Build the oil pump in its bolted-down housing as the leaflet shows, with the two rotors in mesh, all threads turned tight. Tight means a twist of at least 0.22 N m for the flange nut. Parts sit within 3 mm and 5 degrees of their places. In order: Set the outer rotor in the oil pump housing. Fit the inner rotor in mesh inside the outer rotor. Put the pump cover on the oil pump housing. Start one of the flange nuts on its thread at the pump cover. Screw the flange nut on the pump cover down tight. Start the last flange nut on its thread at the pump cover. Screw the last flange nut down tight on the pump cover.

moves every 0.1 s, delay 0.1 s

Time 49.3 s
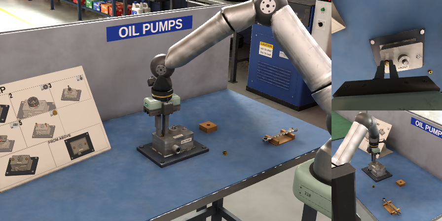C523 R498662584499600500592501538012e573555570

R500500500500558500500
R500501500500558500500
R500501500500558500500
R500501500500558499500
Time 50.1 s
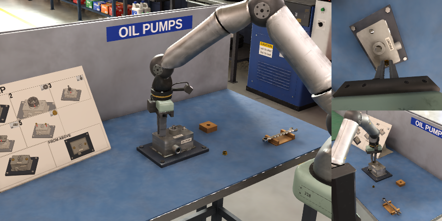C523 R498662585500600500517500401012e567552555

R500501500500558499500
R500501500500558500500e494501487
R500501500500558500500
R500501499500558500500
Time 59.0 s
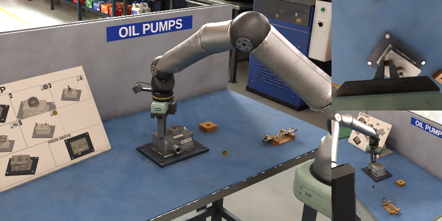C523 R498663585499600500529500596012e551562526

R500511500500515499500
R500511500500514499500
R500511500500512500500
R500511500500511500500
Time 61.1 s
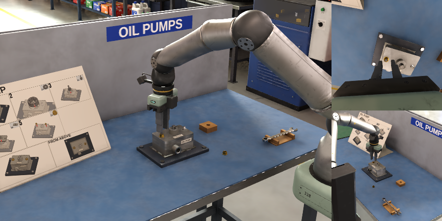C523 R500656585500600500549500587024e554559524

R533494501500451500503
R537497502500450500500
R539498502500450500500
R540499501500450500500
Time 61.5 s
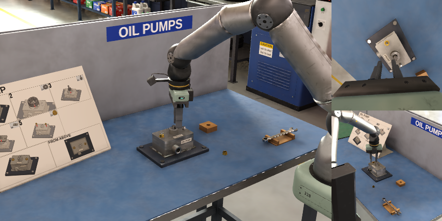C523 R513653585500600500478500598027e566547528

R539500501500451500500
R539501501500451499500
R538502502500450499500
R535505502500450500500
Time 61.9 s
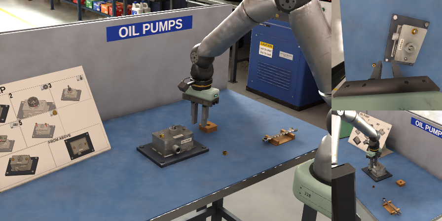C523 R531653585500600500417500556027e581539534

R532508501500450500500
R527513501500450499500
R523517501500450499500
R518522501500450500500
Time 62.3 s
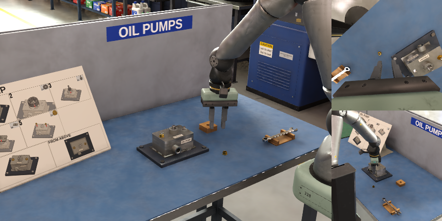C523 R545657586500600500402500482027e590535539

R514525500500452500500
R508526500500457500500
R504524500500464500500
R502519500500474500500
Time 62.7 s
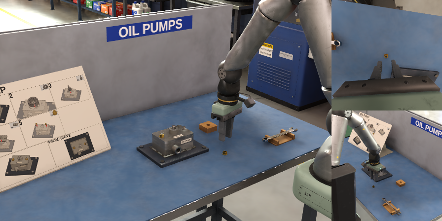C523 R551667586500600500438500422027e588537545

R500512500500484500500
R500506500500492500500
hold
hold
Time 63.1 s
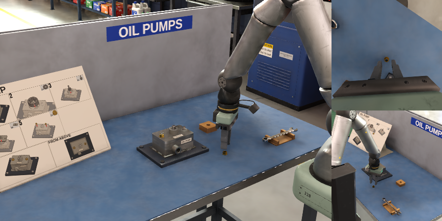C523 R552673586500600499462500407027e586539550

hold
R500503500
R500507500
R500510500
R500510500
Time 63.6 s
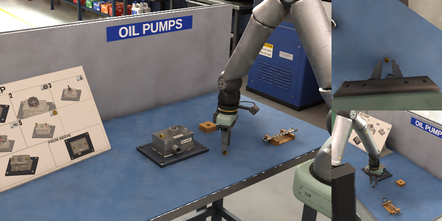C523 R552675586500600500462500407027e585540551

R500510500
R500509500
R500505500
hold
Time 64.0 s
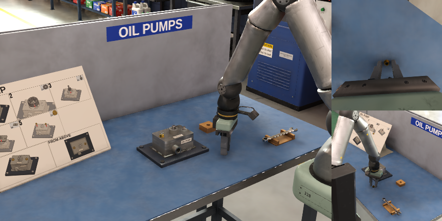C523 R552679586500600499462500407027e582542553

hold
R500500500500500500473
hold
hold
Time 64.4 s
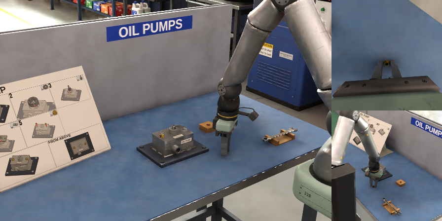C523 R552679586500600499462500407012e582542553

hold
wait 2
R500489500
R500478501500496500500
R499471500500479500500
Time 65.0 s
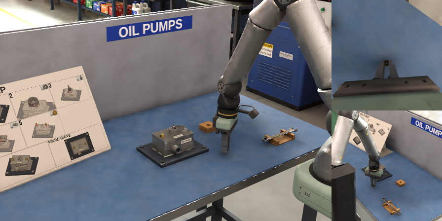C523 R552676586500600499463500407012e583541552

R498470500500462500500
R496470502500453500500
R493472503500450500500
R489475504500449500500
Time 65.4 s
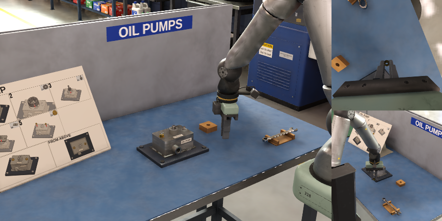C523 R550663587500600500521500402012e593536548

R486478505501449500500
R482483506501449500500
R478487507500449500500
R473491509500449500500
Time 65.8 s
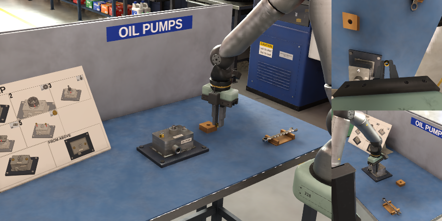C523 R543654589500600500584500445012e597534548

R470494510500449500500
R468499511500449500500e488511522
R467502511500449500500e487513525
R469504511500449500500
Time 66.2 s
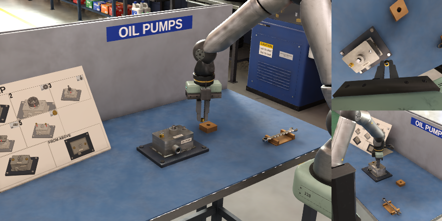C523 R530652594501600500598499521012e593538556

R471505510500450501500
R478508508500455501500
R484510505500462501500e496514524
R491510502500473500500e502512525
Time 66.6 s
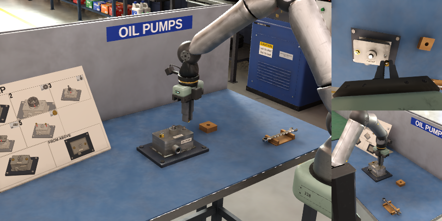C523 R519655598500600500560500580012e587544566

R497509502500483500500e504509519
R499505501500492501500e503505510
hold
R500500499500500500500
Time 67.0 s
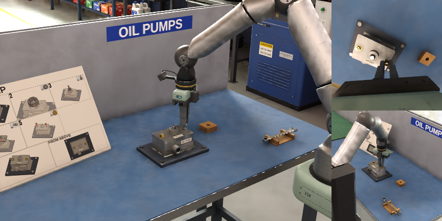C523 R517658598500600500540500591012e588548574

hold
hold
R500501500
R500503500e501503505
R500505500e502505508
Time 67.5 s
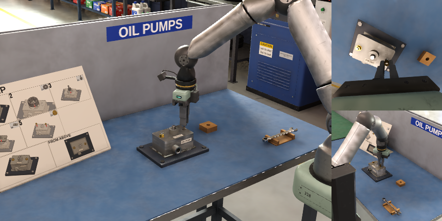C523 R517658598500600500540500591012e588548574

R501506500e501505508
R500507499500499500500e500504507
R500506500500503500500e500505507
R500504500500518500500e500502503
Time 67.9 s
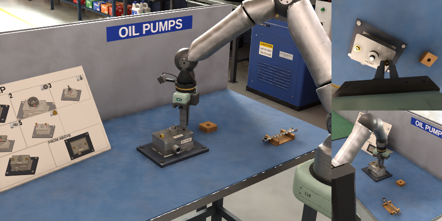C523 R517661598500600500540500592012e589550577

R500502500500536500500
R500502500500549500500
R500502500500555500500
R500502500500558500500
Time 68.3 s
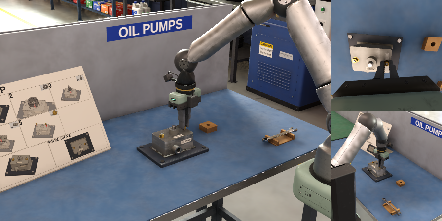C523 R517661598500600500578500563012e587550575

R500502499500559500500
R500502499500559500500
R500501499500559500500
R500501499500559500500
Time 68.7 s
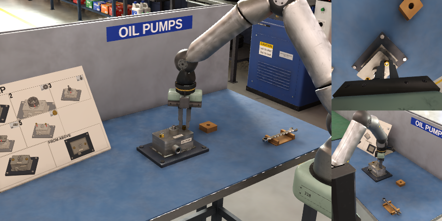C523 R517661598500600500598500480012e583548568

R500501499500559500500
R500501499499559500500
R500501499499559500500
R500501499500559500500
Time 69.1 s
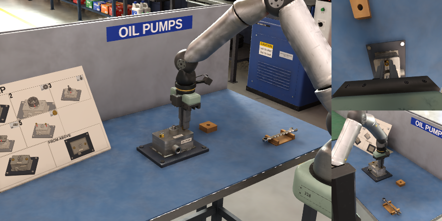C523 R517661598500600500545500411012e579547562

R500501500500558500500
R500501500499558500500e492501490
R500501500499559500500
R500501500500559500500
